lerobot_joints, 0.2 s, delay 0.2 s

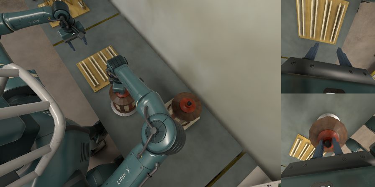R joints 113 -8 -111 87 -64 69 -53, 370 116 196, 0 1 -100, -65 -76 -1, 29. L joints 76 97 -75 116 -88 91 -72, 322 463 200, 0 0 -100, -100 1 0, 61. Torso joints 340. Base. Camera 256 -169 871, 24 30 -93, 81 -58 2
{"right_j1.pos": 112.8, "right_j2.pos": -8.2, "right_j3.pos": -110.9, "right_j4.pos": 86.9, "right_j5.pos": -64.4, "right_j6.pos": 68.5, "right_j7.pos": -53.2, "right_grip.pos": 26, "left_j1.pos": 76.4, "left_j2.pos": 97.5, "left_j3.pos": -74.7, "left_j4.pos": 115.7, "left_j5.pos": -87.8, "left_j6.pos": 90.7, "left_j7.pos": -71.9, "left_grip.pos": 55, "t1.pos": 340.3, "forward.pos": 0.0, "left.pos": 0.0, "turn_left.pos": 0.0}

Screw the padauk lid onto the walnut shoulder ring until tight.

{"right_j1.pos": 117.9, "right_j2.pos": -10.8, "right_j3.pos": -116.6, "right_j4.pos": 87.0, "right_j5.pos": -57.5, "right_j6.pos": 63.1, "right_j7.pos": -7.1, "right_grip.pos": 0, "left_j1.pos": 76.4, "left_j2.pos": 97.4, "left_j3.pos": -74.7, "left_j4.pos": 115.6, "left_j5.pos": -87.7, "left_j6.pos": 90.8, "left_j7.pos": -71.9, "left_grip.pos": 55, "t1.pos": 339.7, "forward.pos": 0.0, "left.pos": 0.0, "turn_left.pos": 0.0}
